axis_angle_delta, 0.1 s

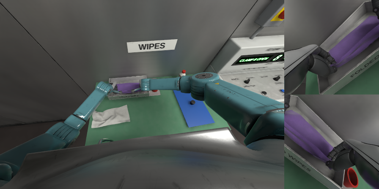R 531 -61 33, 0 0 -100, 100 -1 0, 0, tips 16 41 123, 24 54 125, 6 55 125. L 532 151 31, 0 0 -100, -100 1 0, 0, tips 16 -42 123, 23 -55 125, 6 -55 124. Base. Head -7 58. Camera 94 -8 668, 52 -6 -85, -12 -99 0

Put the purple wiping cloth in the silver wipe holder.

right position: 0.0 0.0 0.0; rotation: -0.51 0.81 -0.27 0.1; thumb: 0.0 0.8 -0.2; index: -0.1 -0.5 -0.2; middle: 0.0 -0.3 -0.2
left position: 0.0 0.0 0.0; rotation: 0.63 0.77 -0.02 0.2; thumb: 0.0 -0.7 -0.2; index: -0.1 0.4 -0.1; middle: -0.1 0.3 -0.1
head: 0.2 0.0
